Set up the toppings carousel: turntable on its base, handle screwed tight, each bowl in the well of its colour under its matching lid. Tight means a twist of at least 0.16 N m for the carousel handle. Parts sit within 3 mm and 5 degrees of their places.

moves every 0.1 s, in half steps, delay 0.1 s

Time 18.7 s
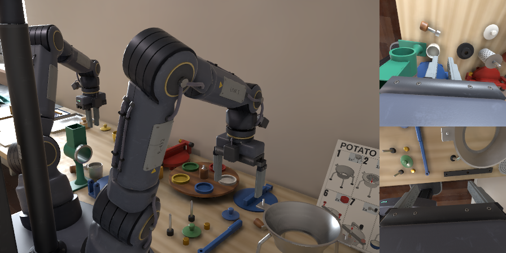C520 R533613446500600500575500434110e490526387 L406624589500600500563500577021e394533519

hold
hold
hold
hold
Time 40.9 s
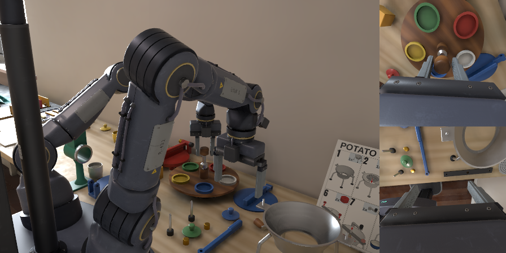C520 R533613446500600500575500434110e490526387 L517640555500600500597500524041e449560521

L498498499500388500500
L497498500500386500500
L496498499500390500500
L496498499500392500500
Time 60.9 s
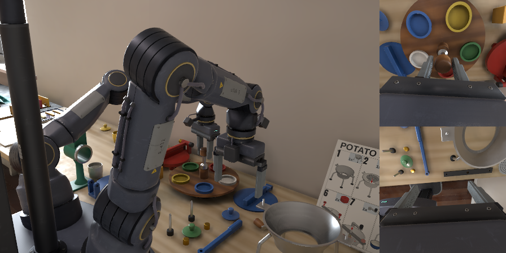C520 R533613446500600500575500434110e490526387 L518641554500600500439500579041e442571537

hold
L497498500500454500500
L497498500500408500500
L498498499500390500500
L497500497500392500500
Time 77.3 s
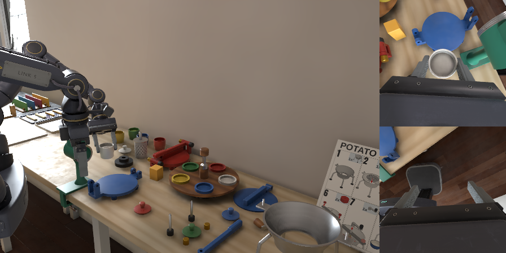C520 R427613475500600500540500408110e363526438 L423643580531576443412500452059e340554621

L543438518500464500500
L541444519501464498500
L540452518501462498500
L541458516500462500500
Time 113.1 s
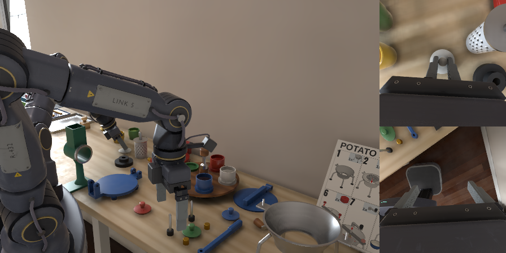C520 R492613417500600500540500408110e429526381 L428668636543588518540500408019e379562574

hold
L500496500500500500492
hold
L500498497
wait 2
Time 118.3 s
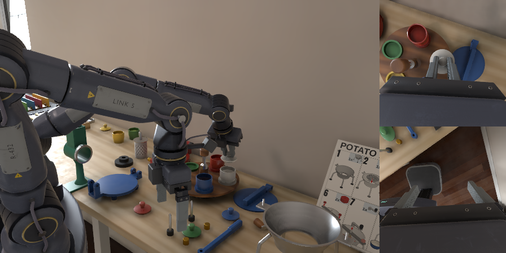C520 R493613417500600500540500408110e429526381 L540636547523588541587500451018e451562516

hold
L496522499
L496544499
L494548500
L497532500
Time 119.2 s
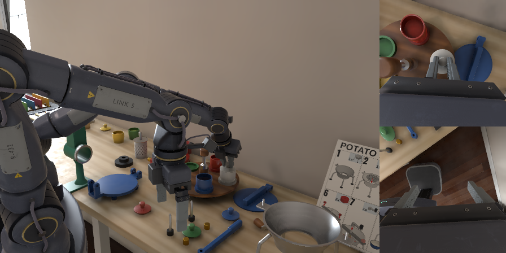C520 R493613417500600500540500408110e429526381 L539647547523588541587500451018e453566515

hold
L497502500500500500524
hold
hold
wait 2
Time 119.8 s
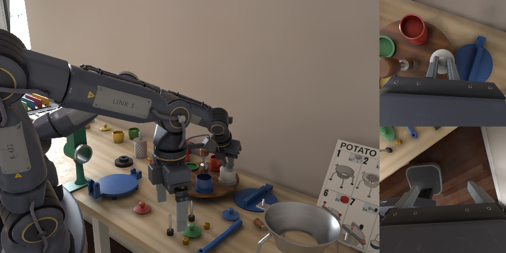C520 R493613417500600500540500408110e429526381 L539647547523588541587500451024e453566515

hold
hold
hold
hold
hold
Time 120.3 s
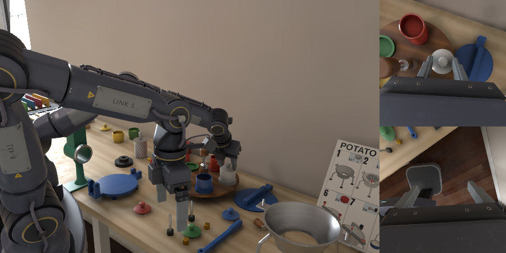C520 R493613417500600500540500408110e429526381 L539647547523588541587500451042e453566515

L506470502500502500500
L512444507500506500540
L511438533500516500540
L504454561500526500540
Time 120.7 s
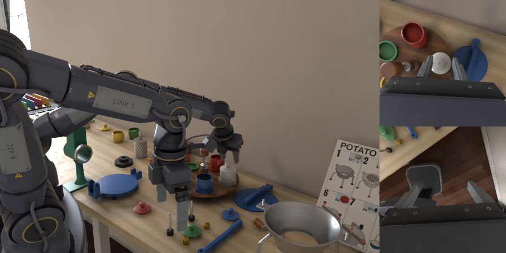C520 R493613417500600500540500408110e429526381 L541639550525588540584500446042e452564518

L480474580500530500540
L456494586500534500540
L445502587498536499526
L442502587498534499500
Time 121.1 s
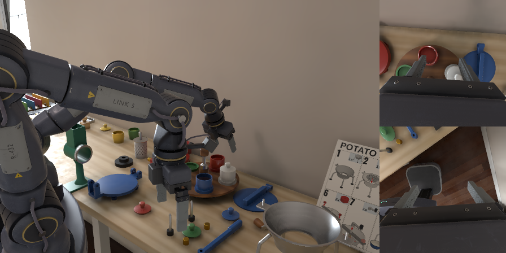C520 R493613417500600500540500408110e429526381 L535636568534588532569500427084e442558533

L441504586500534500500
L445504581500532500500
L455502566500524500500
L466500550500516500500
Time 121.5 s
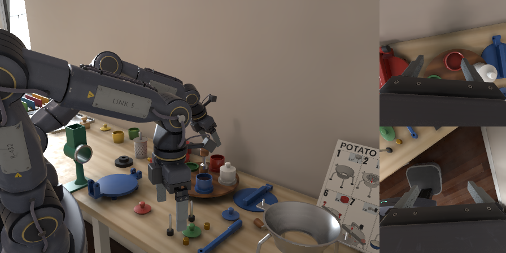C520 R492613417500600500540500408110e429526381 L523637585540588524551500414084e430556548

L482500524
hold
hold
hold
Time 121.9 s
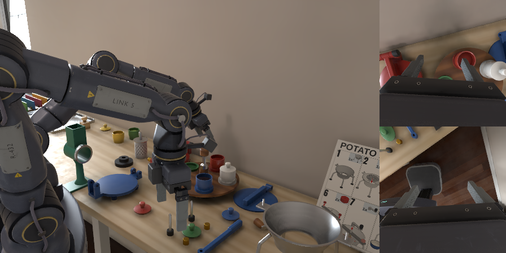C520 R493613417500600500540500408110e429526381 L521637588541588522548500412084e428556550

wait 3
L498500496
hold
L498498499
hold
hold
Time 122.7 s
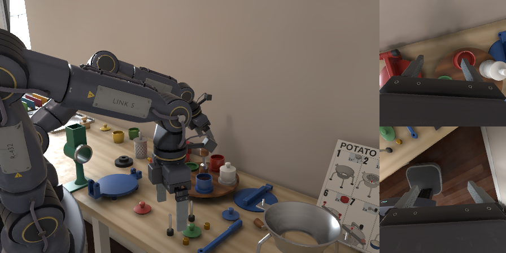C520 R492613417500600500540500408110e429526381 L521637588541588522548500412084e429556550

B500503504
B500511515
B500522530
B499533545
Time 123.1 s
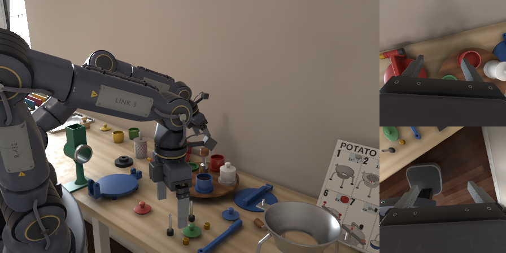C520 R493613422500600500543500410110e429526383 L516637594540588524551500414084e426556552

B499541557
B498546565
B498549569
B498550569
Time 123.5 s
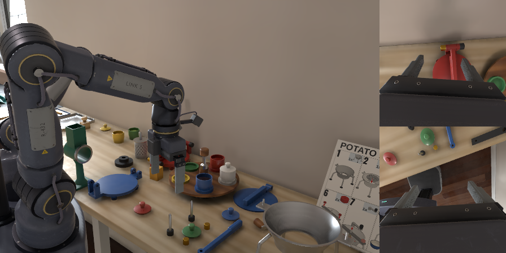C520 R487613458500600500558500419110e432526406 L480637632535589530565500424084e401556572

B498546564
B498541558
B499531545
B500521531
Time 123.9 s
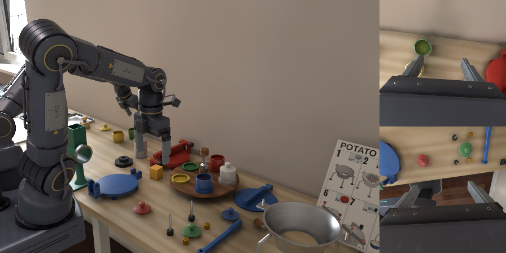C520 R472613497500600500573500432110e429526437 L431637665529588536579499439084e362556593

B500510514
hold
hold
hold
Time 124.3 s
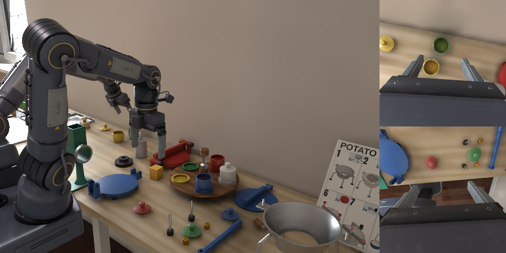C520 R471613500500600500575500434110e428526441 L426637668528588537580499441084e357556595

hold
hold
hold
hold
L515508523
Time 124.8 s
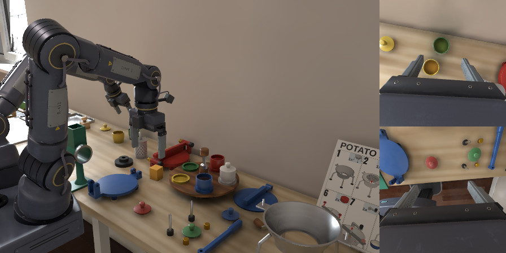C520 R471613501500600500575500434110e428526441 L426637668528588537581500441084e357556595

L530520549
L535540558
L532552553
L518554531
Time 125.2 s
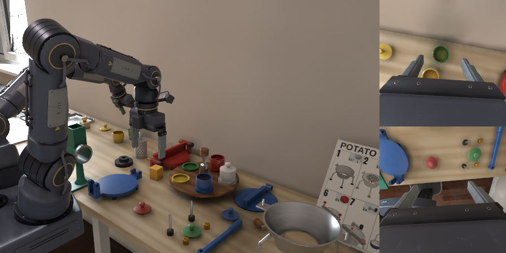C520 R471613501500600500575500434110e428526441 L432644678528589537580500441084e366573601

L505546509
L500526500
hold
hold
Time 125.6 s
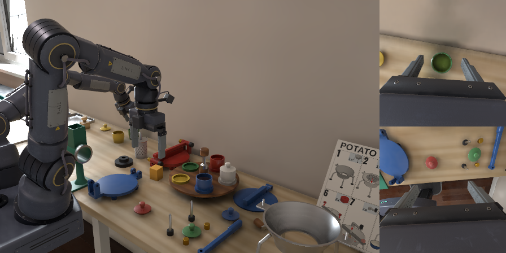C520 R471613500500600500575500434110e428526441 L434652680528589537580500441084e368578602

hold
hold
L497520497
L496544499
L496554499
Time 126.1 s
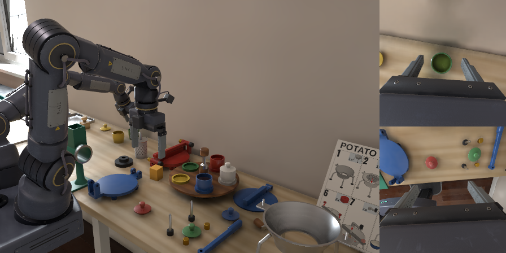C520 R471613500500600500575500434110e428526441 L434655680528588537580500441084e368580603

L498550499500500500469
L500540497
L498528499
L497514497
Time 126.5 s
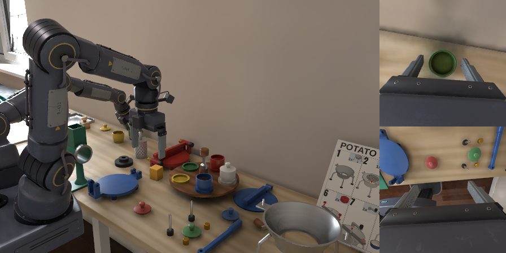C520 R471613501500600500575500434110e428526441 L434665680528589537580500441080e369585604

hold
L498498499
hold
L498498499501500498493
L498498499501500498504
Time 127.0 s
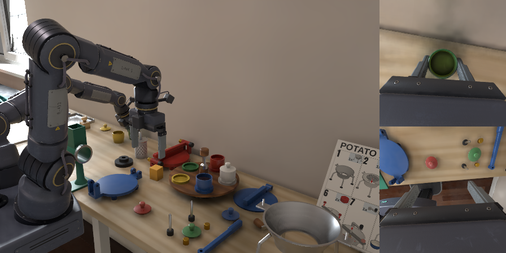C520 R471613500500600500575500434110e428526441 L433666680528589537580500441058e369585604

hold
L498492499
L500464497502502501500
L506428492502504501500
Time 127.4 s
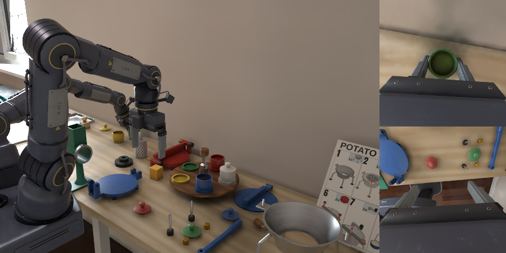C520 R471613501500600500575500434110e428526441 L433666680528588537580499441058e369584604

L522408477500508500500
L539410460498510499500
L559430445500510500500
L575452435500510500500
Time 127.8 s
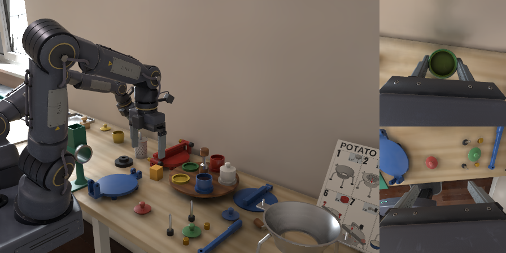C520 R471613500500600500575500434110e428526441 L440647675530588536577500436058e370573599

L582470430500512500500
L586478426500512500500
L583482423500512500500
L577486421500512500500
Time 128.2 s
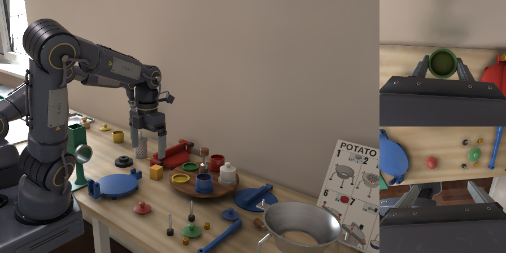C520 R471613500500600500575500434110e428526441 L458642659533588533571500430058e380571592

L575488414501514498500
L572488411501514498500
L567488408498514499500
L563490409498512499500
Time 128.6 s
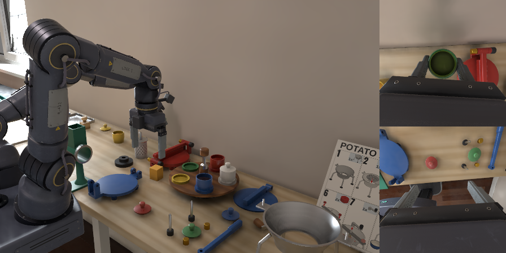C520 R471613500500600500575500434110e428526441 L474640641536588530564500423058e388570584

L561490402500512500500e531500466
L557490401500514500500
L552490400500514500500
L549490398500512500500
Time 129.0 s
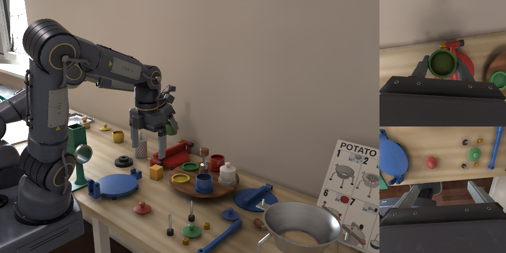C520 R471613500500600500575500434110e428526441 L486638623538588527557500418058e392569578

L544490398500512500500
L539492394498512499500
L533496392498512499500
L530500392501512498500
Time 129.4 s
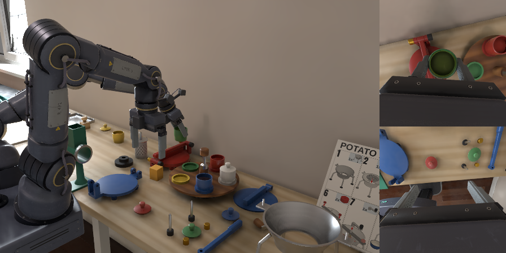C520 R471613500500600500575500434110e428526441 L497637601541589523549500413058e398568569

L529510397501510498500
L530522399500510500500
L523534433500508500500
L511540465498506499500
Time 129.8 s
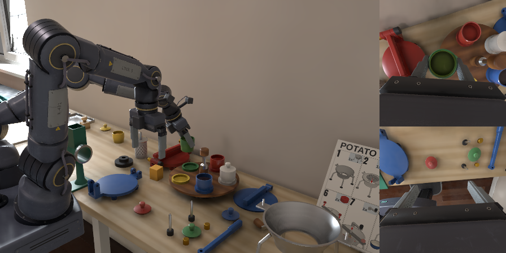C520 R471613500500600500575500434110e428526441 L504639578542588520542500409058e403567558

L502528488
hold
hold
hold
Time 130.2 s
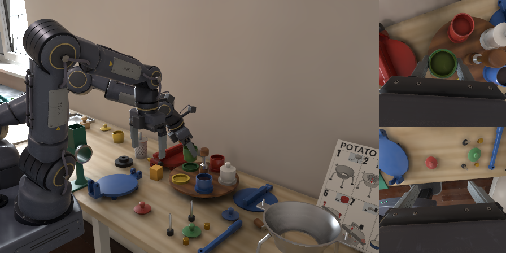C520 R471613500500600500575500434110e428526441 L506645574543588518540499408058e405570557

hold
hold
L496496502
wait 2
L497496500
hold
L497500500
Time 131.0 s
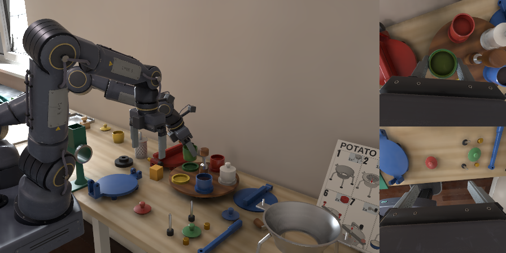C520 R471613500500600500575500434110e428526441 L506645574543588518540499408058e405570557

L497520500
L499540502
L500542500
L499528502
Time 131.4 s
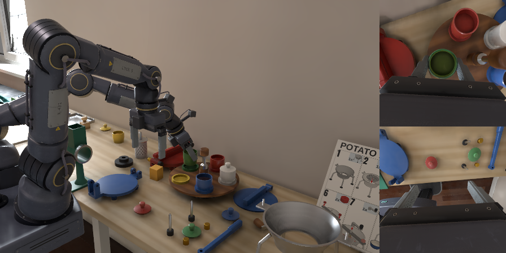C520 R471613500500600500575500434110e428526441 L506652574543588518540499408058e407574557

L497520500
L496516499
L496508499
hold
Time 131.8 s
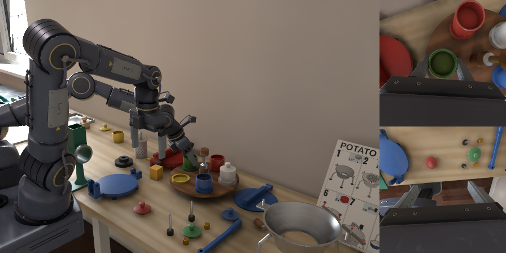C520 R471613500500600500575500434110e428526441 L506656574543588518540499408058e407575557

hold
L497502500502500501522
hold
L497502500500500500500
hold
